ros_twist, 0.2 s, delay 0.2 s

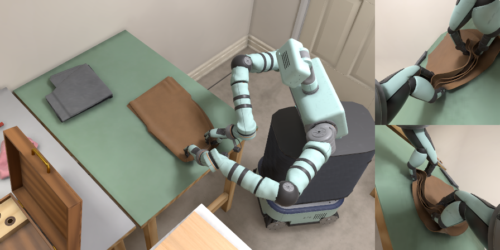R 575 98 14, 22 -11 -97, 86 -44 25, 0, tips 14 38 101, 17 51 105, 4 51 104. L 669 163 13, 14 -21 -97, -55 80 -25, 2, tips 16 -37 101, 19 -51 105, 3 -52 104. Base. Camera 809 1086 1392, -8 -62 -78, -99 12 1

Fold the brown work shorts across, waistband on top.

right_twist: {linear: {x: 0.005, y: -0.008, z: 0.029}, angular: {x: 0.04, y: 0.04, z: 0.00}}
right_gripper: {position: 0.000}
right_thumb: {thumb_x: 0.000, thumb_y: 0.000, thumb_z: 0.000}
right_index: {index_x: 0.000, index_y: 0.000, index_z: 0.000}
right_middle: {middle_x: 0.000, middle_y: 0.000, middle_z: 0.000}
left_twist: {linear: {x: 0.009, y: -0.004, z: 0.031}, angular: {x: 0.07, y: 0.03, z: 0.00}}
left_gripper: {position: 0.000}
left_thumb: {thumb_x: 0.000, thumb_y: 0.000, thumb_z: 0.000}
left_index: {index_x: 0.000, index_y: 0.000, index_z: 0.000}
left_middle: {middle_x: 0.000, middle_y: 0.000, middle_z: 0.000}
cmd_vel: {linear: {x: 0.000, y: 0.000}, angular: {z: 0.00}}
